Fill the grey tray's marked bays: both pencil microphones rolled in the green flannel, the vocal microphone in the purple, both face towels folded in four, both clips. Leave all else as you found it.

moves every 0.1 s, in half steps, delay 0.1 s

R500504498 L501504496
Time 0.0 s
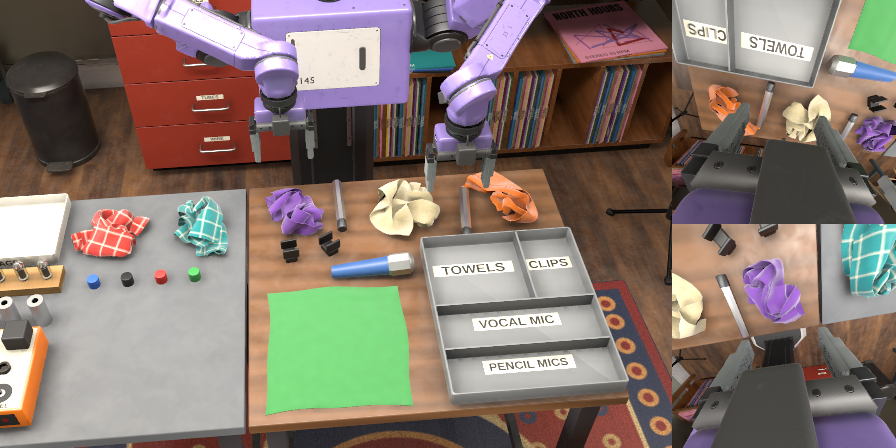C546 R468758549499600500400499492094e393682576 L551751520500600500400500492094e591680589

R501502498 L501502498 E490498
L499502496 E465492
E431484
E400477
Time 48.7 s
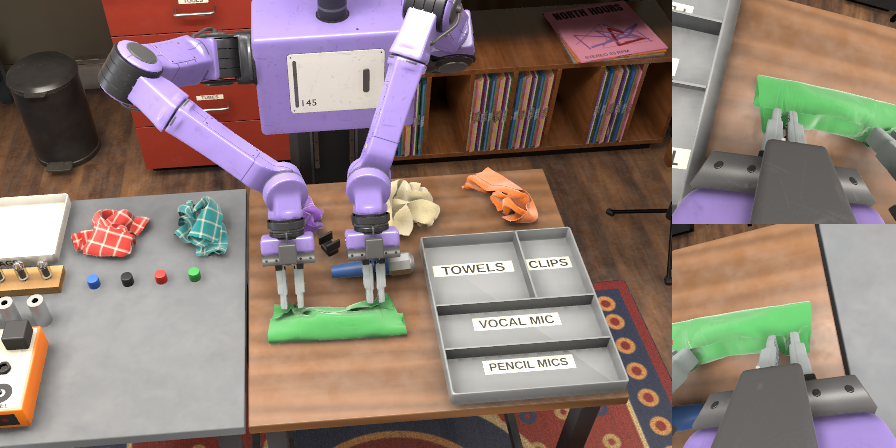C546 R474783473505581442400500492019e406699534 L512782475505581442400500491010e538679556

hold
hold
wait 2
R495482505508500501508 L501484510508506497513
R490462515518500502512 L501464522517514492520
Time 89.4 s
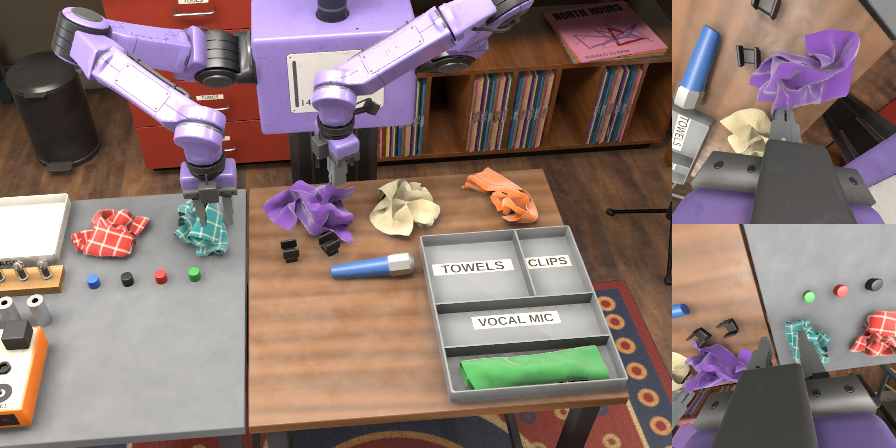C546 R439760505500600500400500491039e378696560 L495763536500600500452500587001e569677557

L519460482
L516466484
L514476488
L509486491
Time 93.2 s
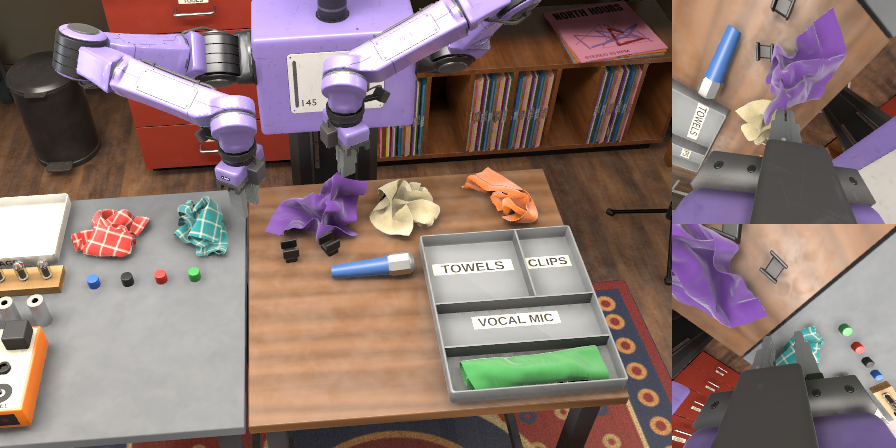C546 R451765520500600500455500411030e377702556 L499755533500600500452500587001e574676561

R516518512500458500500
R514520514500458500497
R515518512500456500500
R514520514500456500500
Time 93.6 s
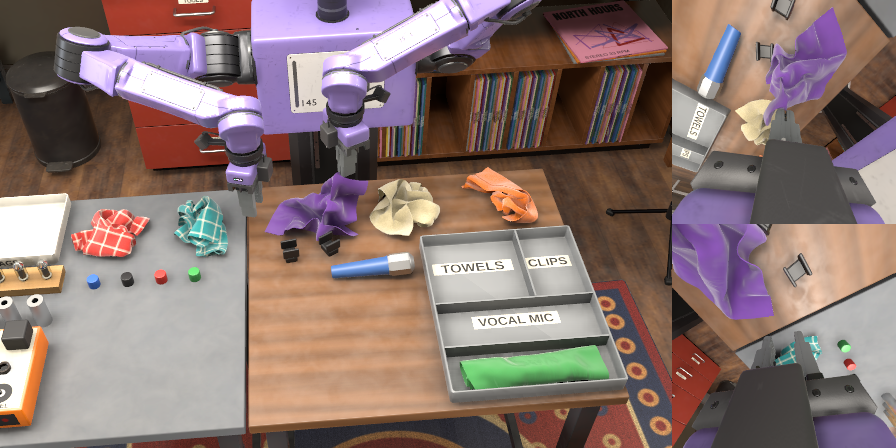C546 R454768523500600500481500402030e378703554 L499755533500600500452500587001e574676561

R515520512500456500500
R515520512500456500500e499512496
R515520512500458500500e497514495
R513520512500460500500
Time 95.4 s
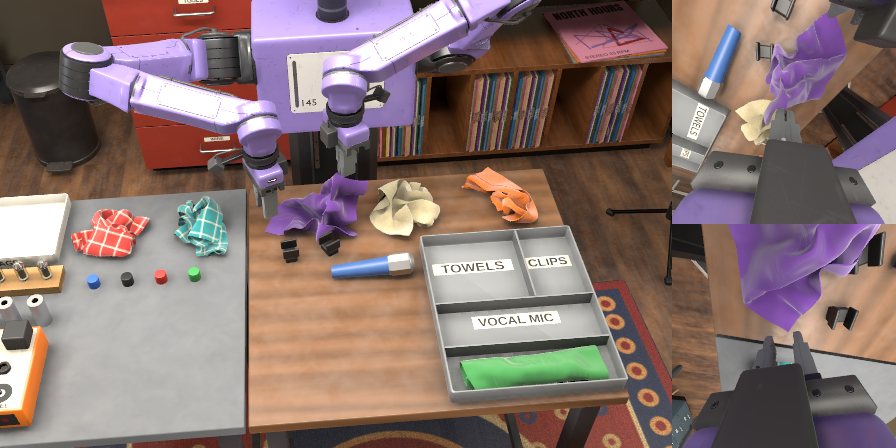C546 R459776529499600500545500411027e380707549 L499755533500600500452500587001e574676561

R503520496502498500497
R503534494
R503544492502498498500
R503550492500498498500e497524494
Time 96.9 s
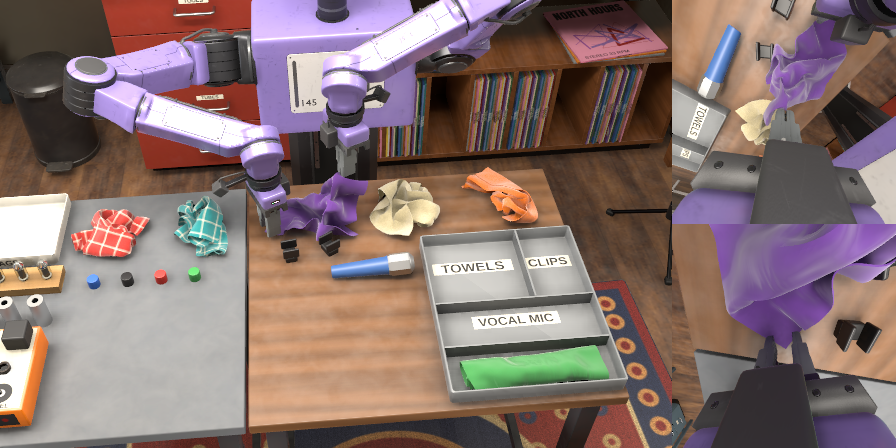C546 R460789528500600500547500412024e381713545 L499755533500600500452500587001e574676561

R500508498
R500508498
R500508498
R500510498
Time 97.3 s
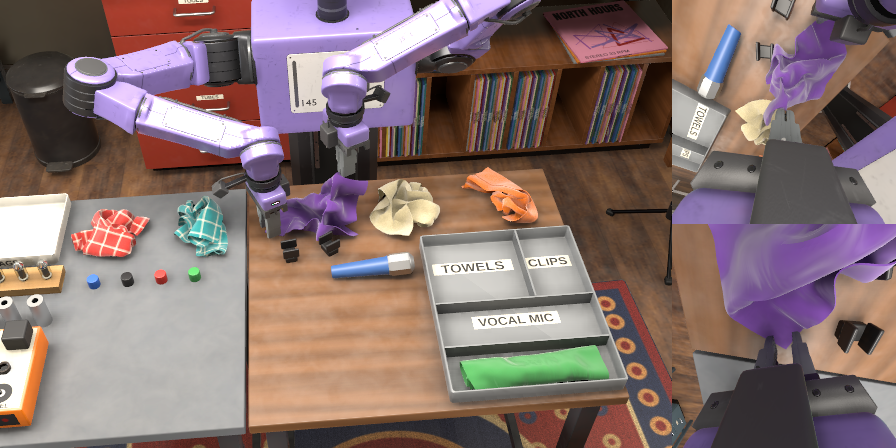C546 R460789528500600500547500412024e381714544 L499755533500600500452500587001e574676561

R500508498500500500494
hold
hold
hold
R500506498500500500497
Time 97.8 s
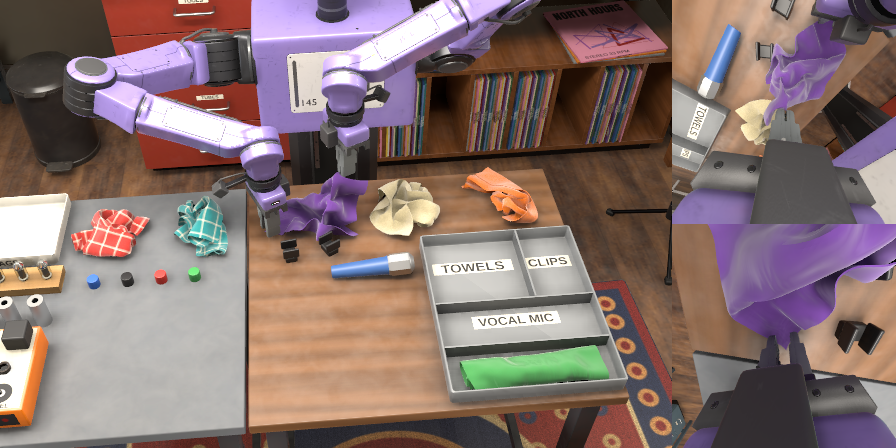C546 R460790528500600500547500412018e381714545 L499755533500600500452500587001e574676561

hold
R501508496500500500495
hold
R501506496502500500497
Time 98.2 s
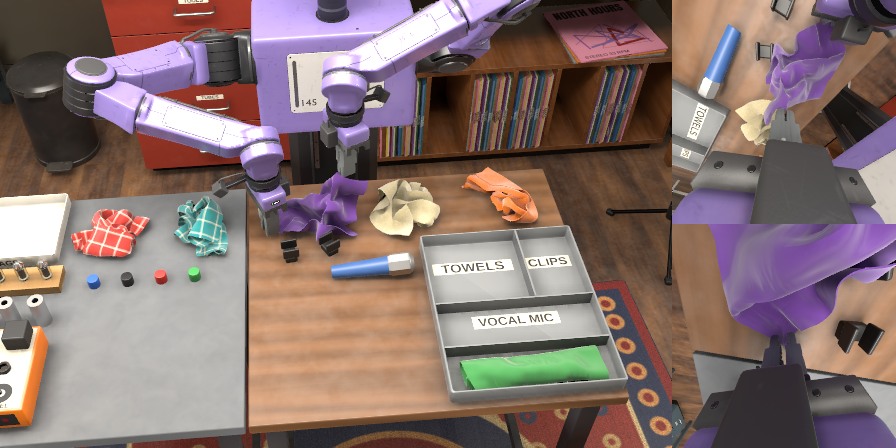C546 R460790528501600500547500412011e381714545 L499755533500600500452500587001e574676561

hold
R500508498500500502497
hold
hold
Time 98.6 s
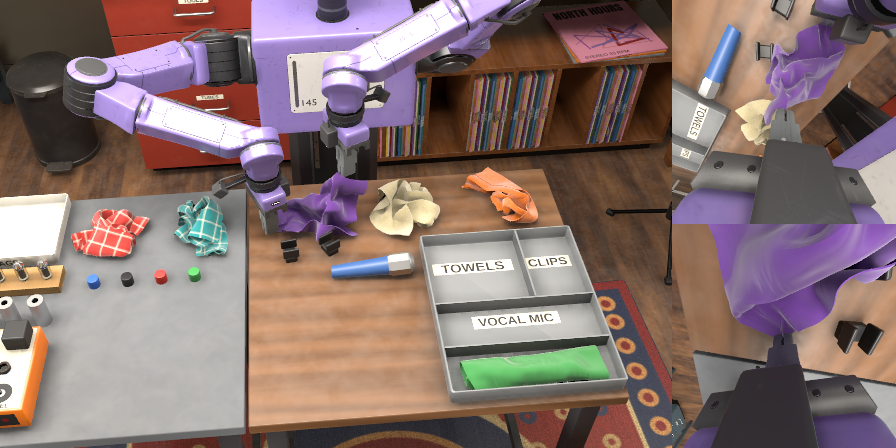C546 R460790528501600501547500412002e381714544 L499755533500600500452500587001e574676561

R500506498
R500506498502500500500
R500508498502500500504
hold
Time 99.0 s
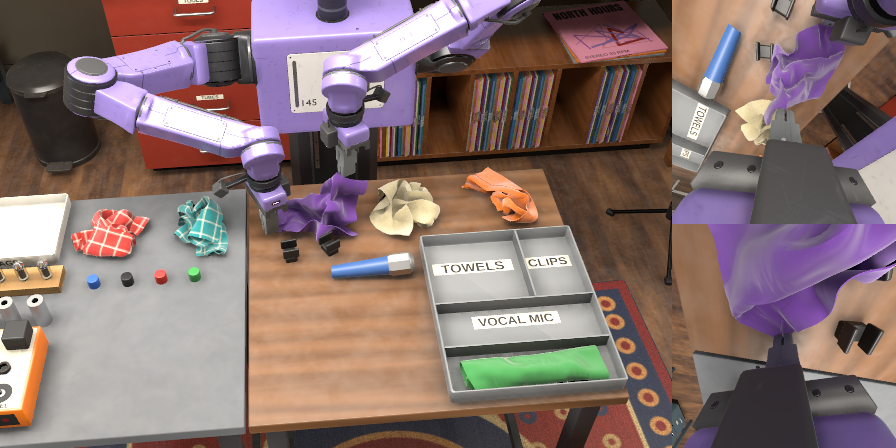C546 R460789528500600500547500412002e382713544 L499755533500600500452500587001e574676561

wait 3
R500500498 L501500496
R500490500500502500500 L503496496
R500470500500504500500 L505488497500502500500
R500452500500508500500 L506482499
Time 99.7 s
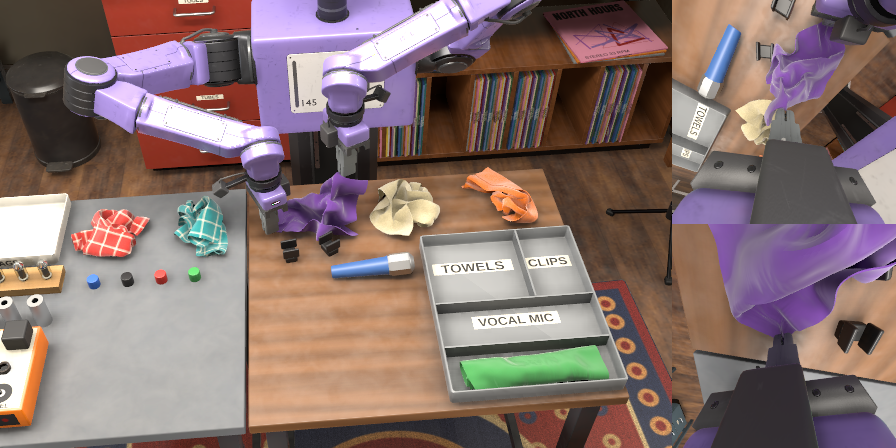C546 R460789528500600501547500412002e381713544 L500754533500600500452500587001e574676561

R500436502500510500500 L508476499500504500500
R498426502500510500500 L512474500500504500500
R498418502500512500500e489466533 L512470498500506500500
R498414502500512500500 L514468498500506500500
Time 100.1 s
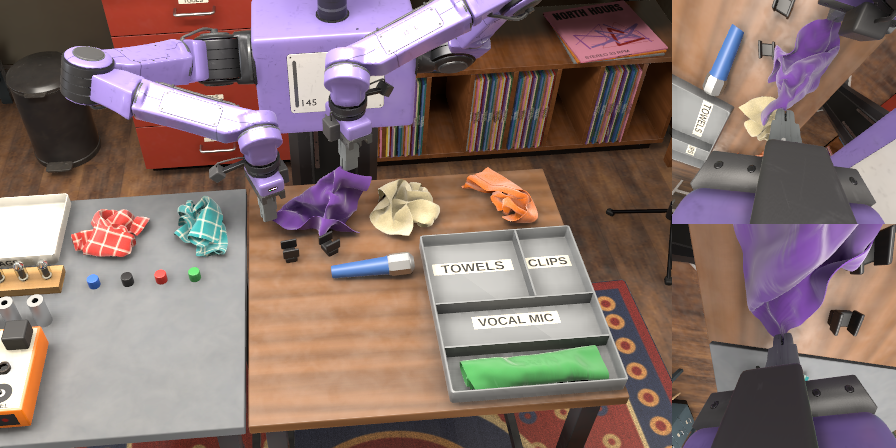C546 R460779529500600500543500410002e380708548 L501750533500600500453500588001e576675563

R500416502500512500500 L514466498500506500500
R500420500502512500500 L512466498502506500500
R502424500502510502500 L512466498502506500500
R502428498502510502500 L513466496500506500500
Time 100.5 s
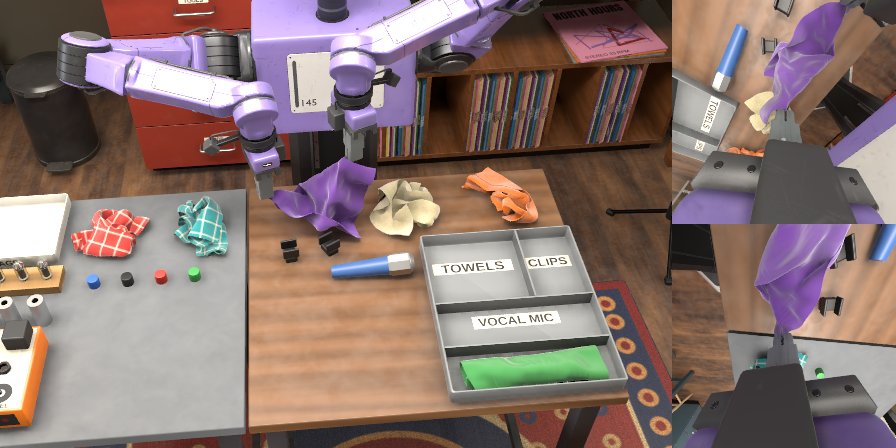C546 R459766529501600499537499407002e380703552 L503745533500600500456500590001e578674565

R503428496500510500500 L513464496500506500500e515494522
R503426494500512500500 L513460494500508500500e515494522
R503424492500512500500 L515456494500508498500e515494522
R505422491500514500500 L515454492500508498500
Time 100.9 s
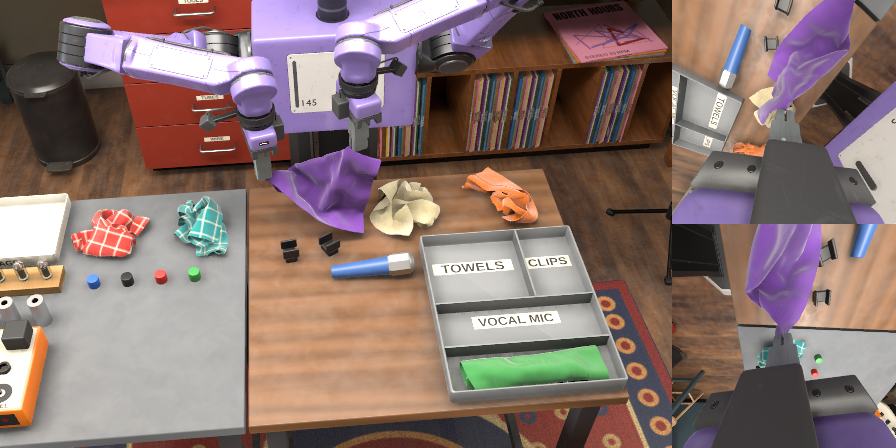C546 R460751529500600500530500405002e381697555 L506738533500600500460500592001e581674567

R506420489500514500500e511464524 L515450490500508500500
R506418489500514500500e513464524 L515450490502510500500
R506420489502512500500 L516450488500510500500
R508422489502512500500 L516452488500510500500
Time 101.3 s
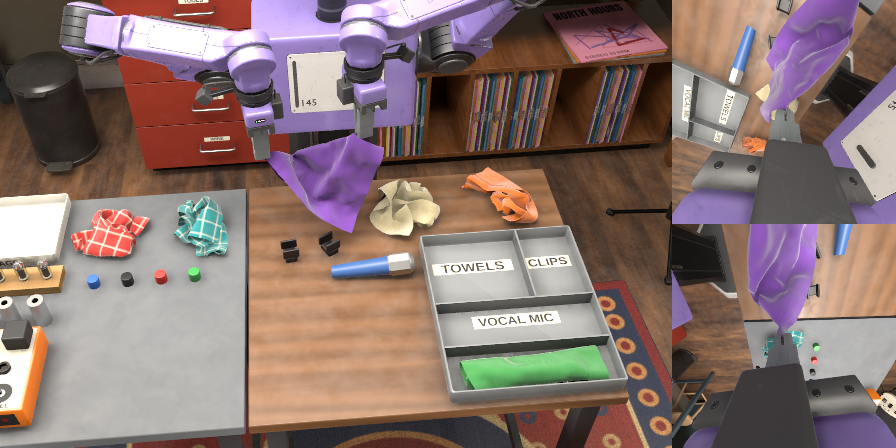C546 R460737528500600500522500403002e383691558 L508729532500600500465500593001e582674569

R508426489500512500500 L515452490500508500500
R507430491500512500500 L515454490500508500500
R507438491500512500500 L514458490500506500500
R505444491500510500500 L512462489500506500500
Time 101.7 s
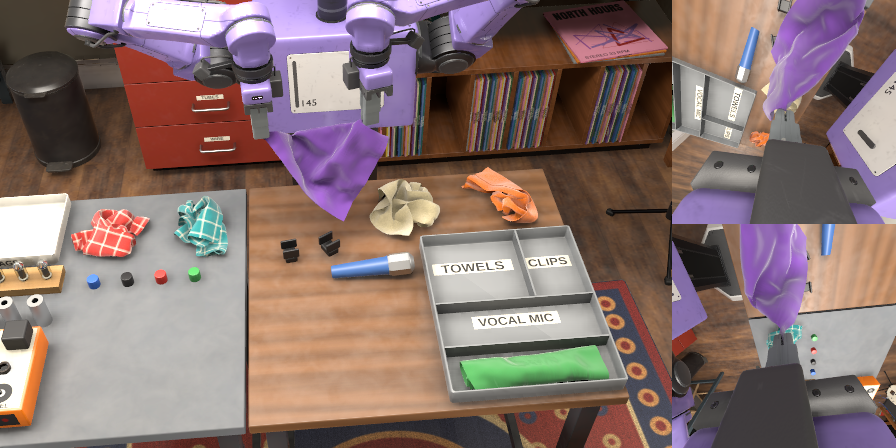C546 R461724527500600500516500401002e388685561 L511720531500600500470500595001e583673571

R503452490500508500500e512478518 L510468489500506500500
R503460490500506500500e507488511 L507474491
R503472492500506500500e503496505 L505480493502504500500
R503482494e499498504 L505488495
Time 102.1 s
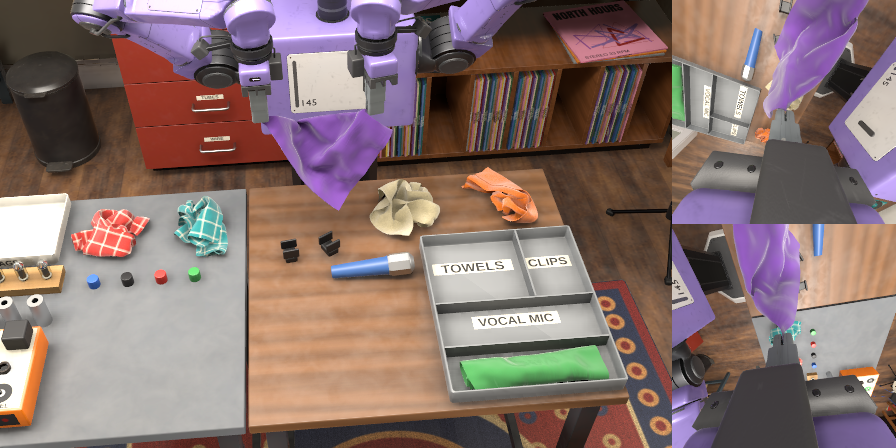C546 R462715526500600500511500401002e391681562 L513715530500600500473500596001e582672572

hold
hold
R503502496
hold
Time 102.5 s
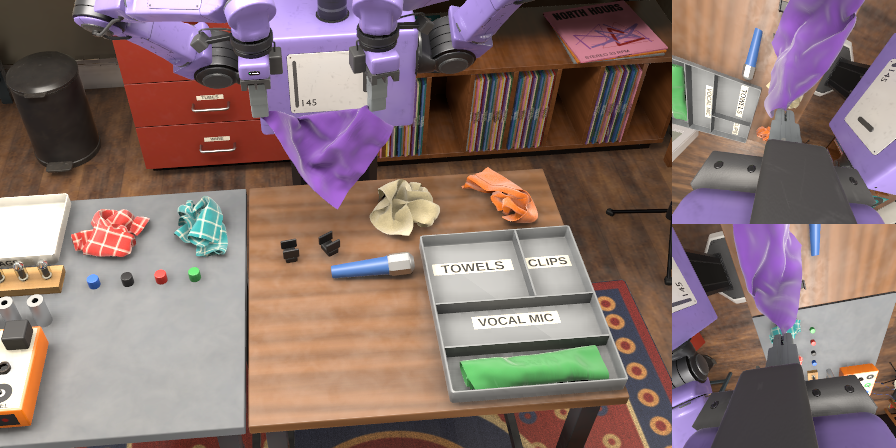C546 R462712525500600500509500400002e391681561 L513712529500600500474500597001e582672572

hold
hold
hold
hold
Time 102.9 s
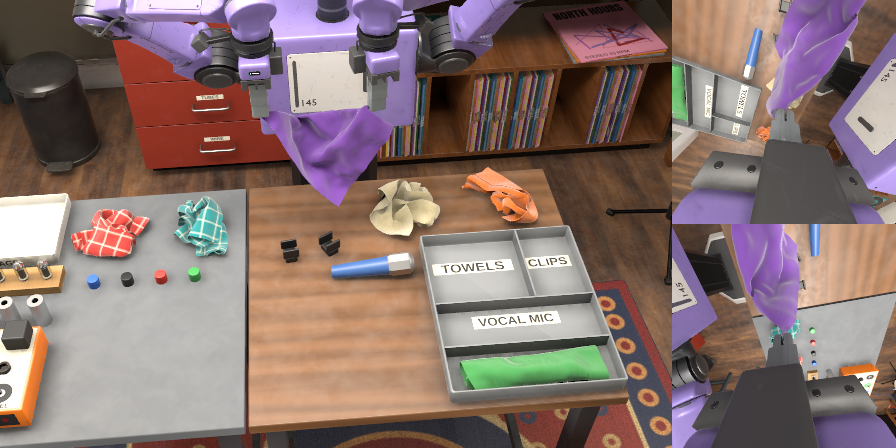C546 R462712525500600500509500400002e392681561 L513712529500600500474500597001e582672572

hold
hold
hold
hold
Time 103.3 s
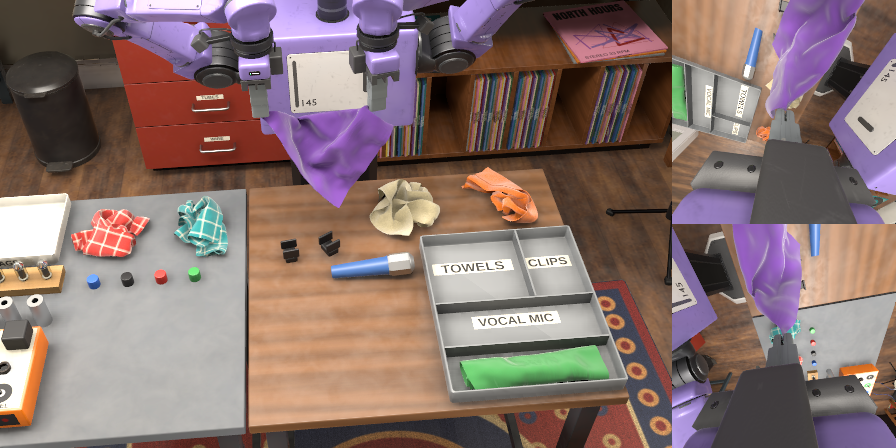C546 R462712525500600500509500400002e392681561 L513712529500600500474500596001e582672572

hold
hold
hold
hold
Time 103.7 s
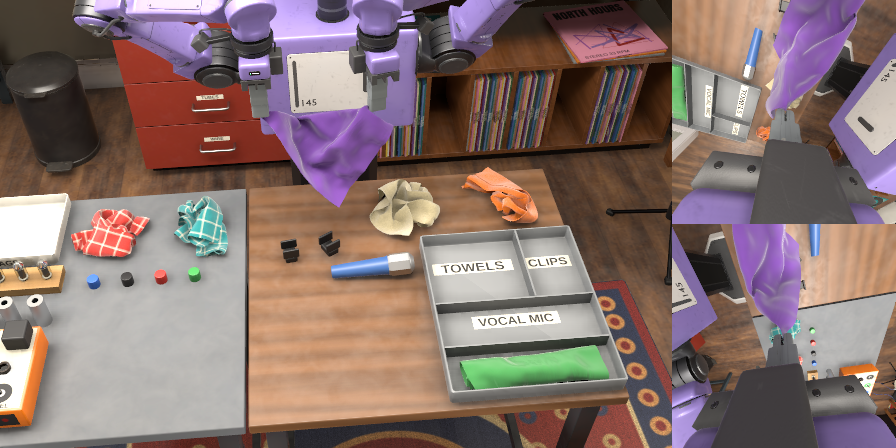C546 R462712525500600500509500400002e392681561 L513712529500600500474500596001e582672572

hold
hold
hold
hold
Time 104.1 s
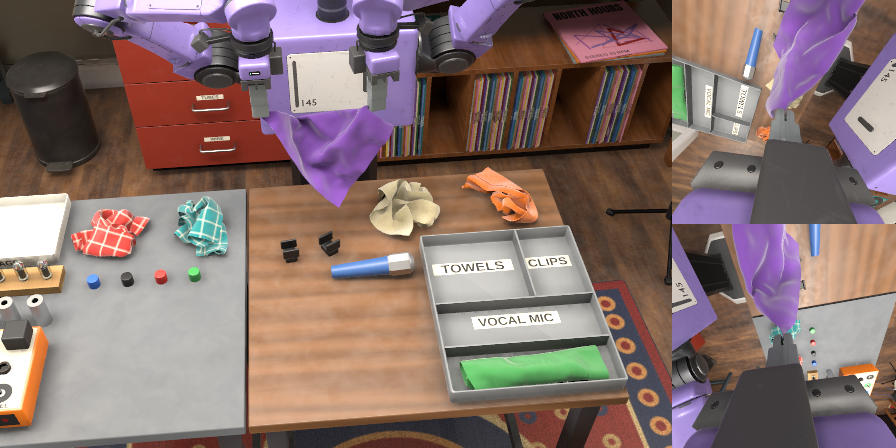C546 R462712525500600500509500400002e392681561 L513712529500600500474500596001e582672572

L499502496
R503500492 L499504494498500500500
R506498487498502498500 L498506488
R511496475495502495500 L499512480496498499500
R517492466491502495500 L498516469496496499500
R521488452487502494500 L497522459492492501500
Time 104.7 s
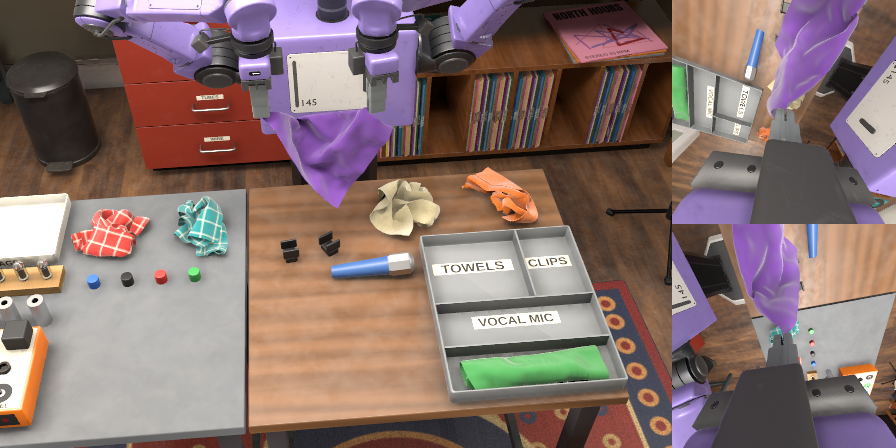C546 R463711524501600499508499400002e392681560 L513713528500600499473501596001e582672572

R526484443483504492500 L496524453492490501500e501504492
R529482435481504489500 L497528447490490501500
R534480430479504489500 L496532441488490500500
R535478424477504489500e516502484 L494534437488488500500
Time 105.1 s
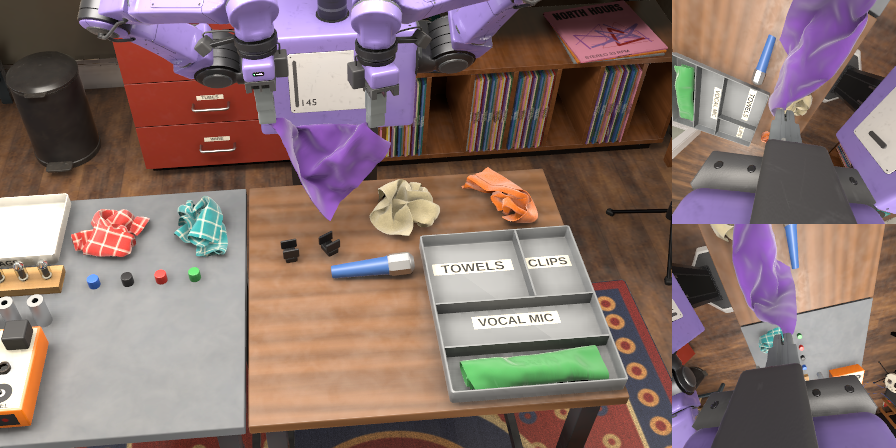C546 R466709517504600492507491401002e395681557 L513716522500600495469504595001e581673568

R537476420478504487500 L493536434486488500500
R537474418476504487500 L493536432486488500500
R537474418476504487500 L495536433486488502500
R537474420476504487500 L495536433488488502500
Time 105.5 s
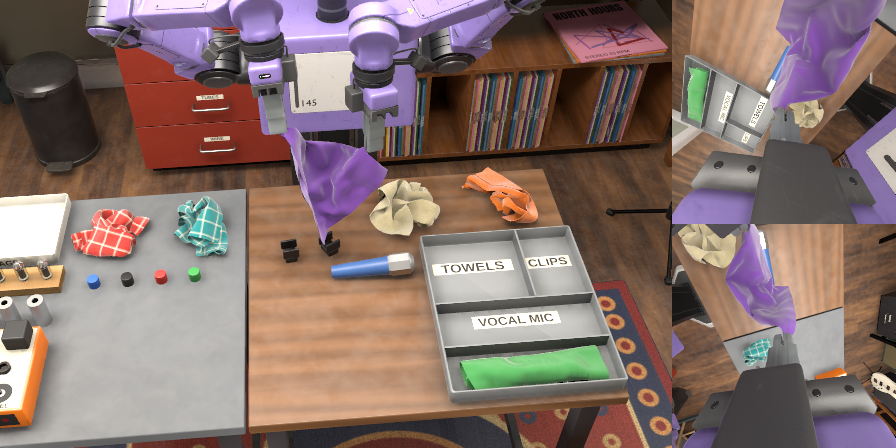C546 R472705504510597479503479402002e399681552 L512721512501599488463511592001e579675564

R536476424478504487500 L497534435488488502500
R534476428477504489500e516500488 L496532439488488500500e492506487
R531478434479504489500 L495530445488490500500
R526482443483504492500 L496526453490492501500
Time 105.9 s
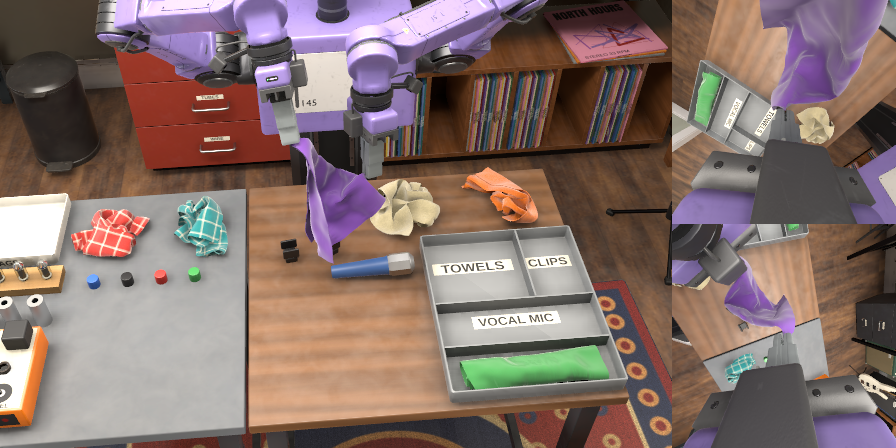C546 R479700490517592465499465406002e404682549 L511728500501598480456518588001e576677560

R523484453485502492500 L497522461492494501500
R517488464489502494500 L498516471494494499500
R512492473 L497512477
hold
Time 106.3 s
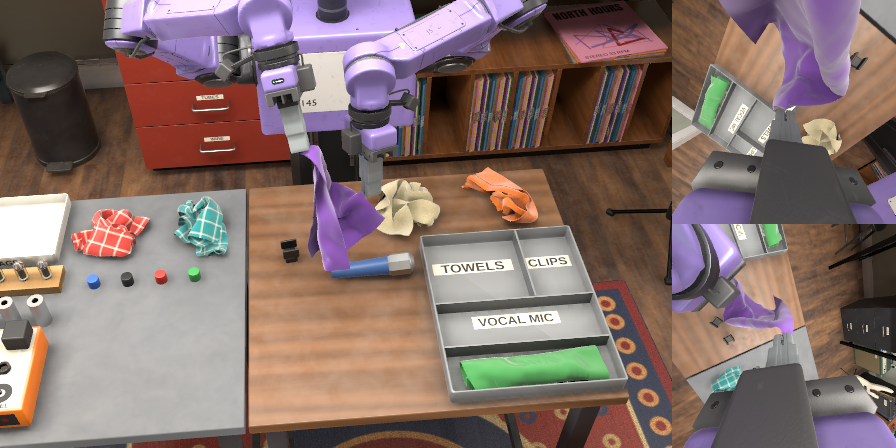C546 R483697483520588457496457410002e407682546 L510731494502597476452522585001e574679557

R503502490498500498500 L499504492498498500500
hold
L500502498
hold
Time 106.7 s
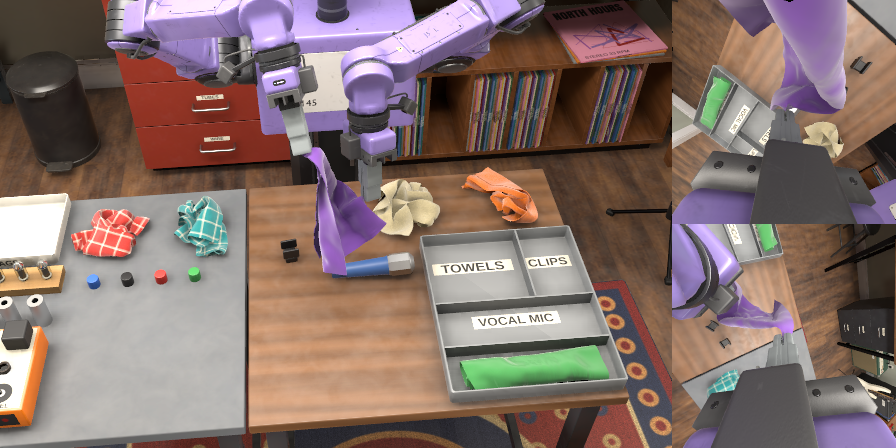C546 R484696480521587455495455411002e408682545 L510732492503597474451524584001e573679557

hold
L501504496500500500529
hold
hold
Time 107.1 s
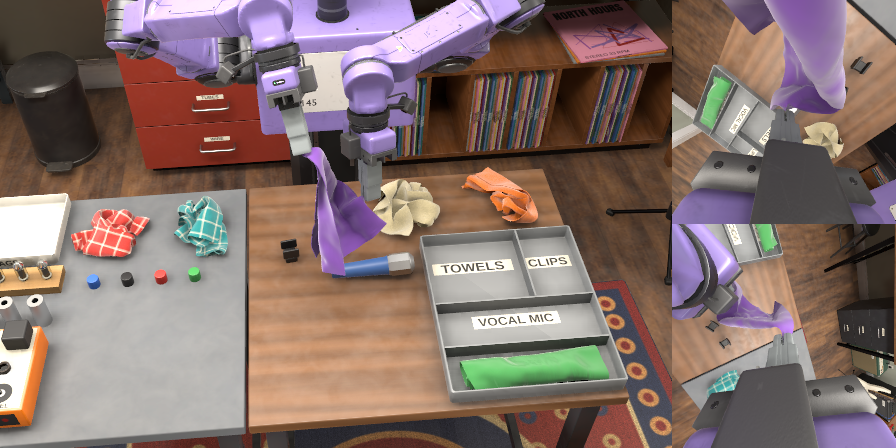C546 R484696480522587455495455411002e408682545 L510732492503597474451524584013e573679557

hold
hold
hold
hold
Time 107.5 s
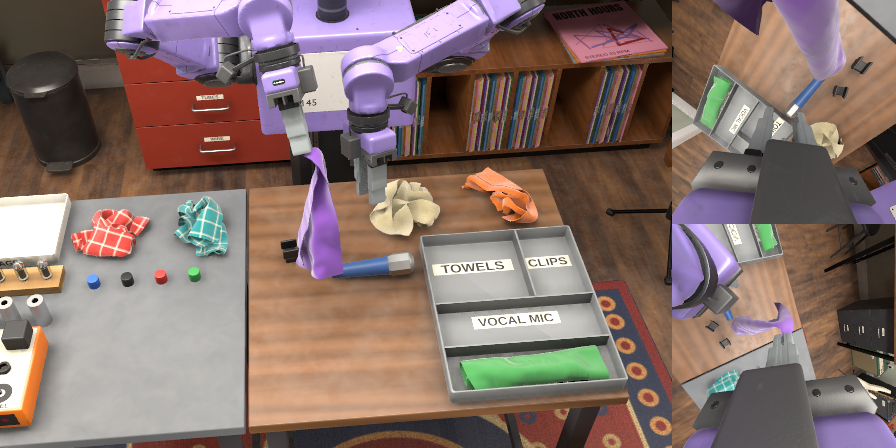C546 R484696480522587455495455411002e408682545 L510732492503596474451524584030e573679557

hold
L502502500499500506500
L507504505499498510504
L515506512497494520500
